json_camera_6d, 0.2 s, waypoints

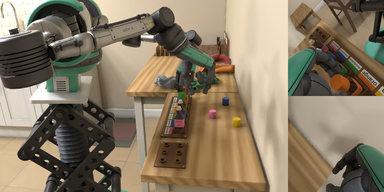R 151 -17 782, 7 93 36, 99 -10 7, 11, tips 15 29 124, 15 65 126, 6 44 74, -10 40 66, -21 39 60. L 167 -34 1218, 6 93 36, 45 -35 82, 35, tips 15 -22 125, 24 -72 125, 6 -72 126, -10 -40 66, -21 -39 60. Camera 524, -7 -93 -35
{"right": {"position": [0.151, -0.017, 0.782], "rotation": [-0.096, -0.354, 0.930, 0.993, -0.096, 0.066], "gripper": 0.011, "thumb": [0.015, 0.029, 0.124], "index": [0.015, 0.065, 0.126], "middle": [0.006, 0.044, 0.074], "ring": [-0.010, 0.040, 0.066], "little": [-0.021, 0.039, 0.060]}, "left": {"position": [0.167, -0.034, 1.218], "rotation": [-0.894, -0.117, 0.433, 0.445, -0.350, 0.824], "gripper": 0.035, "thumb": [0.015, -0.022, 0.125], "index": [0.024, -0.072, 0.125], "middle": [0.006, -0.072, 0.126], "ring": [-0.010, -0.040, 0.066], "little": [-0.021, -0.039, 0.060]}}

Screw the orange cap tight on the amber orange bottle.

{"right": {"position": [0.151, -0.017, 0.782], "rotation": [-0.096, -0.353, 0.931, 0.993, -0.097, 0.066], "gripper": 0.010, "thumb": [0.015, 0.029, 0.124], "index": [0.015, 0.065, 0.125], "middle": [0.006, 0.044, 0.074], "ring": [-0.010, 0.040, 0.066], "little": [-0.021, 0.039, 0.060]}, "left": {"position": [0.167, -0.036, 1.218], "rotation": [-0.998, 0.061, 0.006, -0.016, -0.361, 0.932], "gripper": 0.035, "thumb": [0.015, -0.022, 0.125], "index": [0.024, -0.072, 0.125], "middle": [0.006, -0.072, 0.125], "ring": [-0.010, -0.040, 0.066], "little": [-0.021, -0.039, 0.060]}}
